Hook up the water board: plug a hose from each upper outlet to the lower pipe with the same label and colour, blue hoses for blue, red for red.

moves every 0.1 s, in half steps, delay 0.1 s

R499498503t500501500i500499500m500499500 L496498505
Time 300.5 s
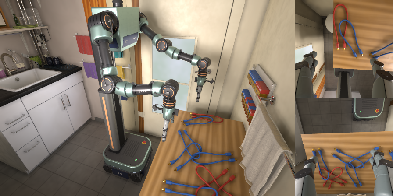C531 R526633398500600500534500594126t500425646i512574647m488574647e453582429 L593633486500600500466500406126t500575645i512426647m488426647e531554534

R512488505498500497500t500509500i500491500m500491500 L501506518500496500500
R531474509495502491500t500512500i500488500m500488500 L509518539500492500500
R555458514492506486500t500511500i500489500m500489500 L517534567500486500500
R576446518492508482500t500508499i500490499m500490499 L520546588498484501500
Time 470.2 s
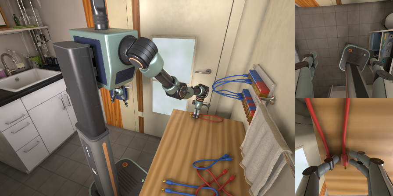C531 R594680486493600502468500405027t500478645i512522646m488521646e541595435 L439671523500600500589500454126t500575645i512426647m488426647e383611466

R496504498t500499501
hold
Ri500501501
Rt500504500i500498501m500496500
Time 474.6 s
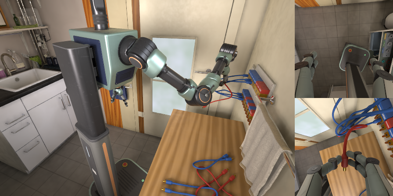C531 R614600469511594534585509448009t500488644i512513646m488515646e560585401 L439670523500600500589500454126t500575645i512426647m488426647e383611466

R525462476497440472500
R529464474498440473500
R529468474500440477500
R528472476503438477500
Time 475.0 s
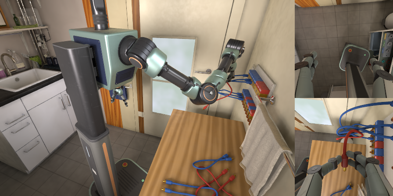C531 R620593465513592536598493483009t500488644i512514646m488515646e563581397 L439670523500600500589500454126t500575645i512426647m488426647e383611466

R524480479505438476500
R522486482504438475500
R519490484503438473500
R514492489502442468500
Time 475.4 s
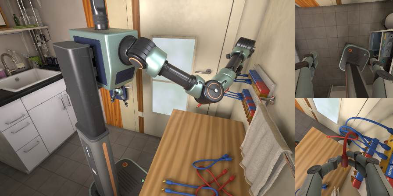C531 R625590461510590543594477526009t500488644i512514646m488515646e565576391 L439670523500600500589500454126t500575645i512426647m488426647e383611466

R513494490500444465500
R513496490499444463500
R517500490496444463500
R530506487496448463500
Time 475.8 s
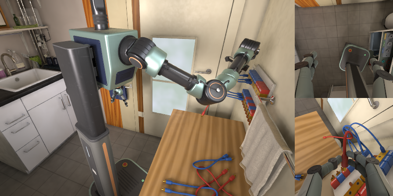C531 R629590459514587547568457559009t500488644i512514646m488515646e566574387 L439670523500600500589500454126t500575645i512426647m488426647e383611466

R543514482495450464500
R556526476495458468500
R562536475495468475500
R551536477496480486500
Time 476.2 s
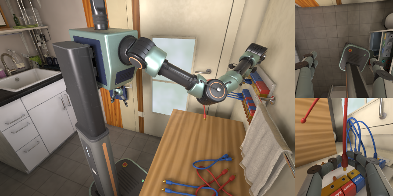C531 R641595454518585550531447579009t500488644i512514646m488515646e566573387 L439670523500600500589500454126t500575645i512426647m488426647e383611466

R534530482
R515516491498498497500
R502504496499500498500
hold
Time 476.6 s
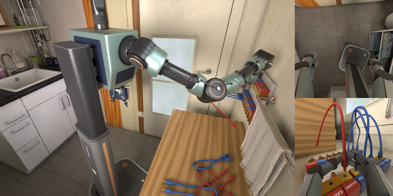C531 R646600452519585549526447581009t500488644i512514646m488515646e567573389 L439670523500600500589500454126t500575645i512426647m488426647e383611466

hold
hold
hold
R496496500
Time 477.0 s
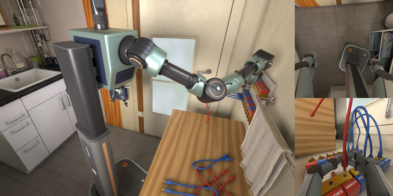C531 R646600452519585549526447581009t500488644i512514646m488515646e567573389 L439670523500600500589500454126t500575645i512426647m488426647e383611466

hold
hold
R496496500
hold
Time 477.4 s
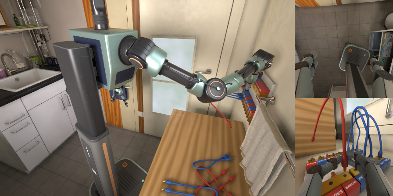C531 R646600452519585549526447581009t500488644i512514646m488515646e567573389 L439670523500600500589500454126t500575645i512426647m488426647e383611466

hold
hold
hold
hold
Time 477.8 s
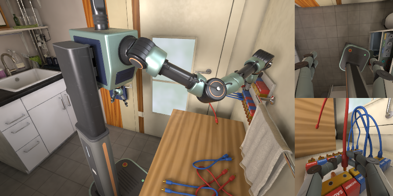C531 R646600452519585549526447581009t500488644i512514646m488515646e567573389 L439670523500600500589500454126t500575645i512426647m488426647e383611466

hold
hold
hold
hold
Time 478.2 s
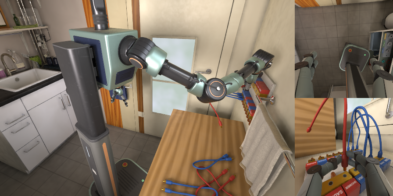C531 R646600452519585549526447581009t500488644i512514646m488515646e567573389 L439670523500600500589500454126t500575645i512426647m488426647e383611466

hold
hold
hold
hold
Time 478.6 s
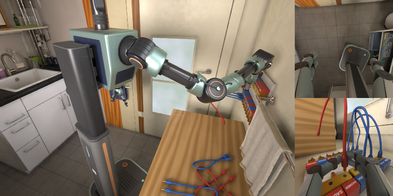C531 R646600452519585549526447581009t500488644i512514646m488515646e567573389 L439670523500600500589500454126t500575645i512426647m488426647e383611466

hold
hold
hold
R505496497
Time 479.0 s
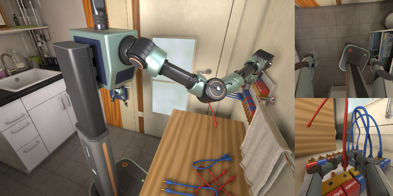C531 R646600452519585549526447581009t500488644i512514646m488515646e567573389 L439670523500600500589500454126t500575645i512426647m488426647e383611466

R510496494501500502500
R515496494
R515498494
R515496494
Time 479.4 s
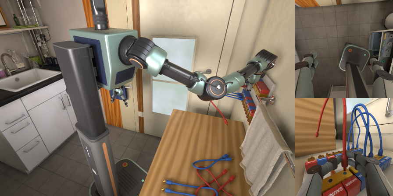C531 R649600451518585550526447581009t500488644i512514646m488515646e568571392 L439670523500600500589500454126t500575645i512426647m488426647e383611466

R512496493
R510496494
R513498495
R518496492499502498500
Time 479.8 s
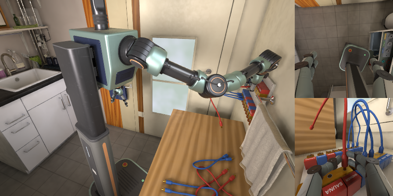C531 R652600450518585550526447581009t500488644i512514646m488515646e569570394 L439670523500600500589500454126t500575645i512426647m488426647e383611466

R524496490498502497500
R524498490499502494500
R526496489
R531498486500504496500
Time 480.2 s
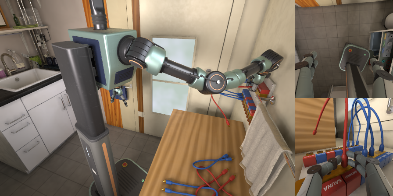C531 R655600449520585549526447581009t500488644i512514646m488515646e570568397 L438671523500600500589500454126t500575645i512426647m488426647e383611466

R528498488
R528498488499504494500
R526498489
R515496491501502497500
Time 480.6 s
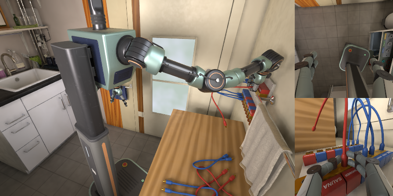C531 R655600449520585548526448581010t500488644i512513646m488515646e571567398 L437671523501600500589499454126t500575645i512426647m488426647e383611466

R504496495501500502500
R496496498502498503500
R490496499
R490494499501500502500
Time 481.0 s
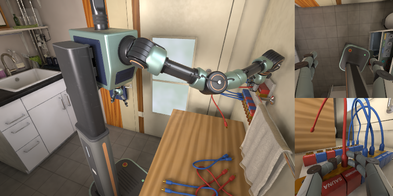C531 R655600449518585549526447581009t500488644i512513646m488515646e570568396 L439670523500600500589500454126t500575645i512426647m488426647e383611466

hold
hold
hold
hold
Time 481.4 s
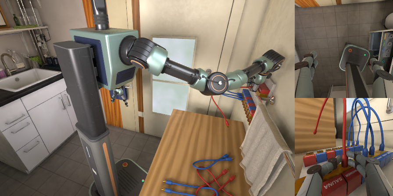C531 R655600449518585549526447581009t500488644i512513646m488515646e570568396 L439670523500600500589500454126t500575645i512426647m488426647e383611466

hold
hold
hold
hold
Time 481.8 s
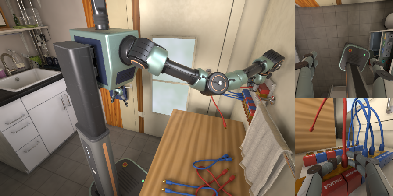C531 R655600449518585549526447581009t500488644i512513646m488515646e570568396 L439670523500600500589500454126t500575645i512426647m488426647e383611466

hold
hold
hold
hold
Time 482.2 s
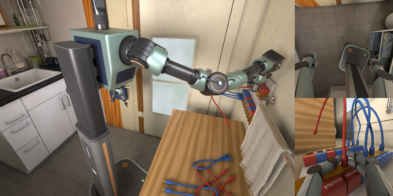C531 R655600449518585549526447581009t500488644i512513646m488515646e570568396 L439670523500600500589500454126t500575645i512426647m488426647e383611466

hold
hold
hold
hold
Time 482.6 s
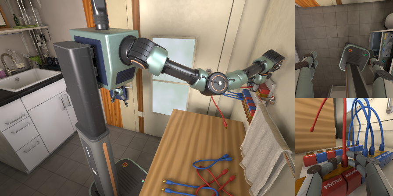C531 R655600449518585549526447581009t500488644i512513646m488515646e570568396 L439670523500600500589500454126t500575645i512426647m488426647e383611466

hold
hold
hold
hold
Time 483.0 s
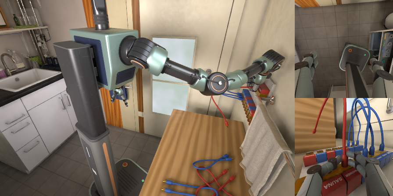C531 R655600449518585549526447581009t500488644i512513646m488515646e570568396 L439670523500600500589500454126t500575645i512426647m488426647e383611466

hold
hold
hold
hold
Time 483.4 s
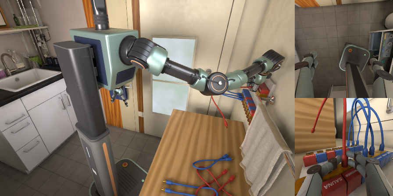C531 R655600449518585549526447581009t500488644i512513646m488515646e570568396 L439670523500600500589500454126t500575645i512426647m488426647e383611466

hold
hold
hold
hold
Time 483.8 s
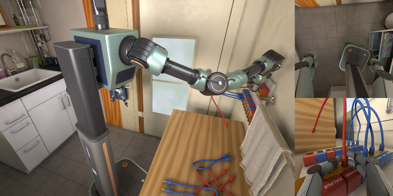C531 R655600449518585549526447581009t500488644i512513646m488515646e570568396 L439670523500600500589500454126t500575645i512426647m488426647e383611466

hold
hold
hold
hold
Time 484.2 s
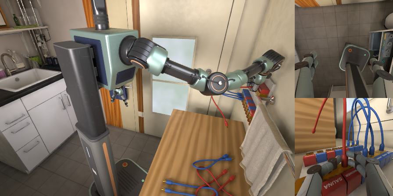C531 R655600449518585549526447581009t500488644i512513646m488515646e570568396 L439670523500600500589500454126t500575645i512426647m488426647e383611466

hold
hold
hold
hold
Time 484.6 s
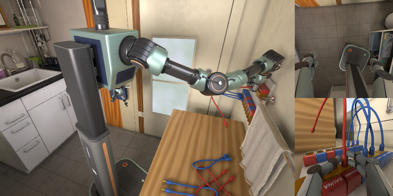C531 R655600449518585549526447581009t500488644i512513646m488515646e570568396 L439670523500600500589500454126t500575645i512426647m488426647e383611466

hold
hold
hold
hold
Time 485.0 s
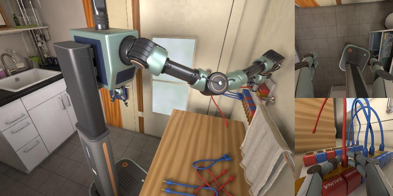C531 R655600449518585549526447581009t500488644i512513646m488515646e570568396 L439670523500600500589500454126t500575645i512426647m488426647e383611466

hold
hold
hold
hold
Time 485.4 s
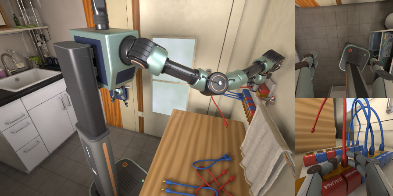C531 R655600449518585549526447581009t500488644i512513646m488515646e570568396 L439670523500600500589500454126t500575645i512426647m488426647e383611466

hold
R493496500t500531480
R496496500t500526485i500478489m500478490
Rt500508495i500493496m500492496
